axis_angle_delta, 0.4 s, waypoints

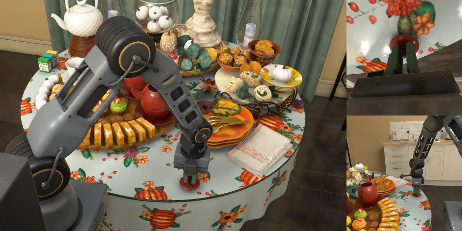R 321 -307 794, 1 -1 -100, 0 -100 1, 12. Camera -461 -360 1634, 78 11 -62, 18 -98 5

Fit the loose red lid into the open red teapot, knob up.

position: 0.7 0.5 14.4; rotation: 0.87 0.21 -0.45 0.1; gripper: 0.0
